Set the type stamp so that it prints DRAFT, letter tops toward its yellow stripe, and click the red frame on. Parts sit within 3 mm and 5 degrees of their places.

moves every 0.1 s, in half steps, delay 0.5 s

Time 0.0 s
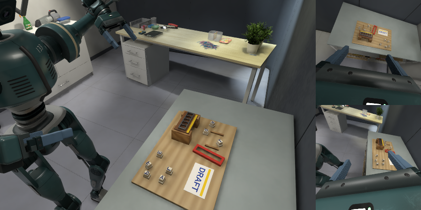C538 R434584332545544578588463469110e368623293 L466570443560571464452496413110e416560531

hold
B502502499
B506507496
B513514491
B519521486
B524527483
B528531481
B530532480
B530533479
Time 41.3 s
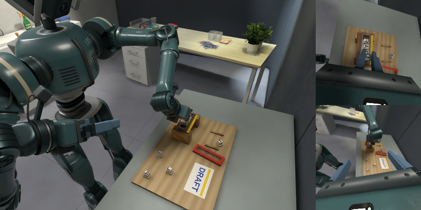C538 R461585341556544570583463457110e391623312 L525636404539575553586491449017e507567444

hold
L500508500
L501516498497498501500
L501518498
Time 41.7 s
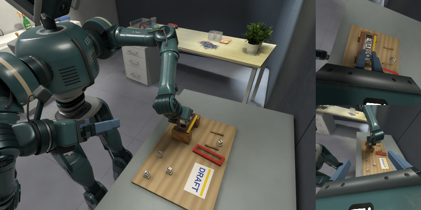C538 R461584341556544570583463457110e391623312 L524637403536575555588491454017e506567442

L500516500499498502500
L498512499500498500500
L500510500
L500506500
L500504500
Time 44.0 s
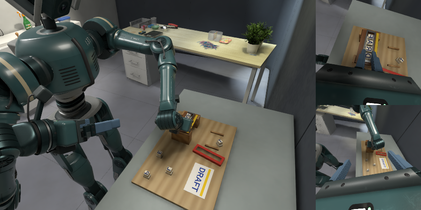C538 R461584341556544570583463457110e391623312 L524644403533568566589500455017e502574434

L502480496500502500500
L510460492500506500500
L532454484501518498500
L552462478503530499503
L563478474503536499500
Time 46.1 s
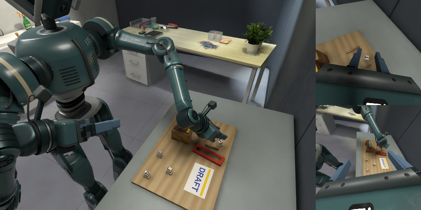C538 R461585341556544570583463457110e391623312 L562650390571564528536500407040e504579436

L510532502
L508534502500498500500
L505528503
L502520501
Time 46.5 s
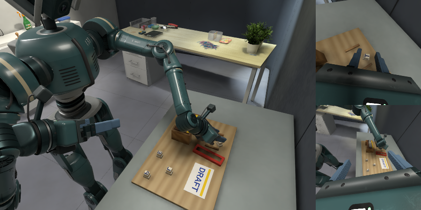C538 R461584341556544570583463457110e391623312 L562652390571564528537500407040e503580436

L500510500
hold
hold
L500500500500500500460
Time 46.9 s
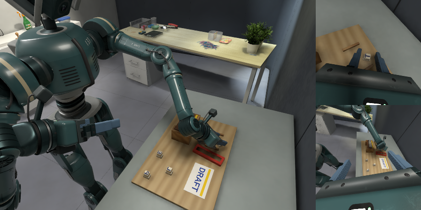C538 R461584341556544570583463457110e391623312 L564659390571564529538500408040e501586434

hold
hold
hold
hold
hold
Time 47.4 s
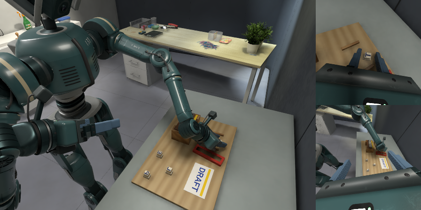C538 R461584341556544570583463457110e391623312 L564660390571564529538500408039e501587434

hold
hold
L500478500
L499454502500502500500
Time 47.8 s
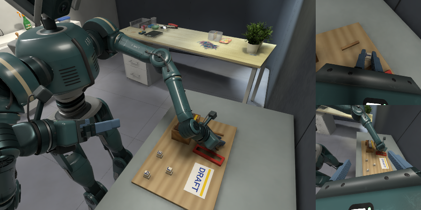C538 R461584341556544570583463457110e391623312 L564660390571564529538500408017e501587434

L497430507499512502500
L491422511499524502500
L486432516499532502500
L482452516499536502500
L482466516499538502500
L482476516498538504500e512456565
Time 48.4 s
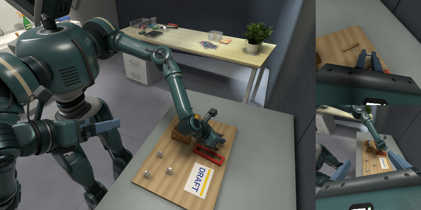C538 R461584341556544570583463457110e391623312 L564654390571564528537500407017e504579438

L482482516498538504500
L482484516499538502500
L482488516499538502500e507498576
L484490515498538504500e504506577
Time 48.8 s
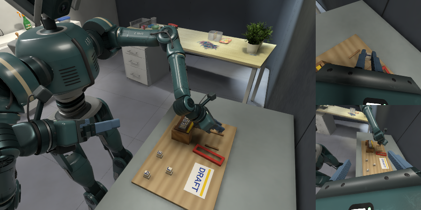C538 R461584341556544570583463457110e391623312 L561640393575565509513499401017e510565454

L484492515498538504500e500504577
L483492514498538504500e496508575
L482494516499538502500e493516572
L482496516499538502500e490520575
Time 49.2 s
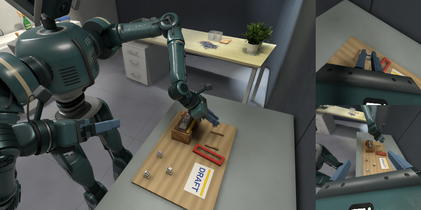C538 R461584341556544570583463457110e391623312 L557636397574567487484499401017e512560469

L483498514499538502500e488518565
L484498515501538503500e485512561
L484498515501538503500e484506554
L482500516500538504500e484502543
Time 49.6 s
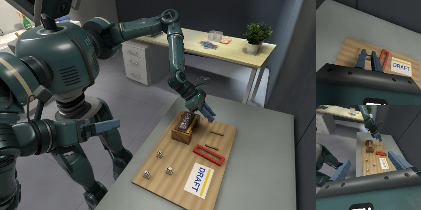C538 R461584341556544570583463457110e391623312 L553634400565568467457497410017e511562485

L482500516501538503500e485502537
L484500515501538503500e486504535
L484500515501538503500e488496525
L484500515502536501500e492488514
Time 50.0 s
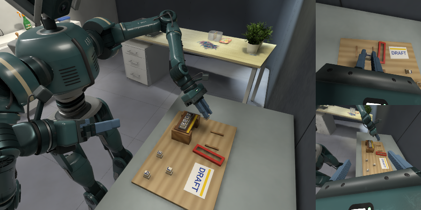C538 R461584341556544570583463457110e391623312 L549634403552569450433497426017e508565498

L485502513502536501500e492506516
L485500513502536501500e491530524
L483502514501538503500
L482502516501540503500
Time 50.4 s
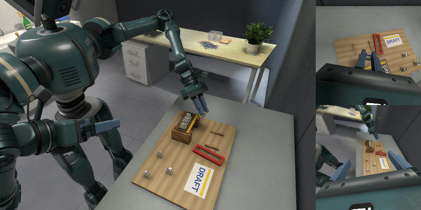C538 R461584341556544570583463457110e391623312 L546634406534570438415495447017e505565506

L480500515502540501500
L481500513502540501500
L483502514502540501500
L483504514502540501500
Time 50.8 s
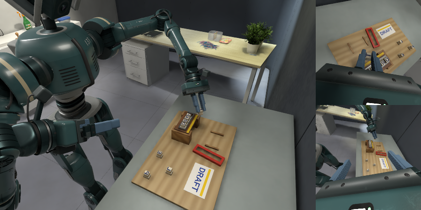C538 R461584341556544570583463457110e391623312 L542634409517571432405494471017e503569510

L483504514502538501500
L483504514502538501500
L484506515502536501500
L487506514503532499500
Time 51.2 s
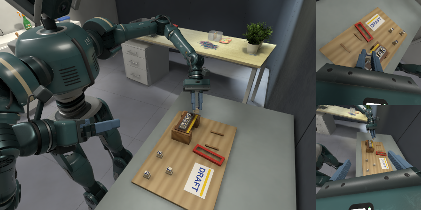C538 R461584341556544570583463457110e391623312 L538634413495572431400493500017e503574511

L489508510503524499500
L492510507502516501500
L497508503502510501500
hold
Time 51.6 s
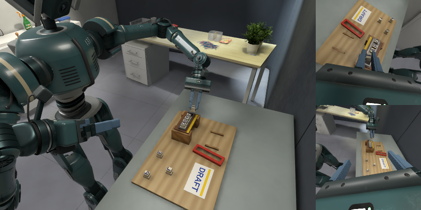C538 R461584341556544570583463457110e391623312 L535635416475573436404492528017e504577508

L500500500
hold
hold
L500506500
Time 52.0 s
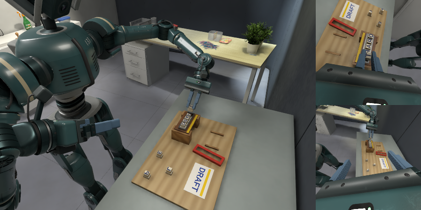C538 R461584341556544570583463457110e391623312 L532637418465574442410491543017e506578505

L500516500499500502500
L502520501498500504500
L502516501
L500512500
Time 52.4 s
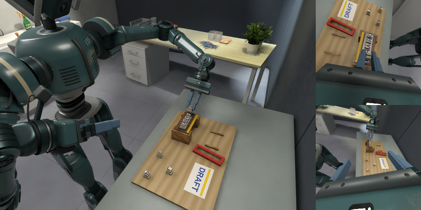C538 R461584341556544570583463457110e391623312 L532637418465574443411491544017e506578505

L498512499
L500510500
hold
L501502498498500499500
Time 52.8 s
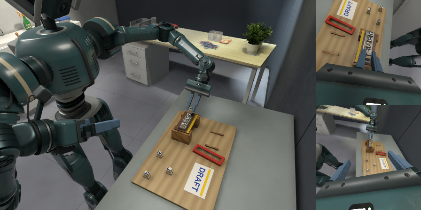C538 R461584341556544570583463457110e391623312 L533640418463573442411490544017e506579504

L500502496496502500500
L501502498489500499500
L501504503483500499500e494506513
L500508504481500498500
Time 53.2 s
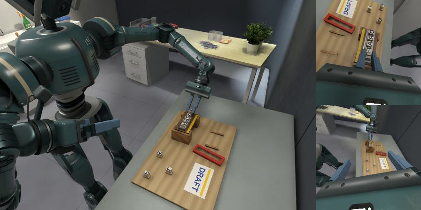C538 R461584341556544570583463457110e391623312 L533642418464573442411490544017e506580504

L500508504484500497500
L498506504490500498500
L499504502
L500502500
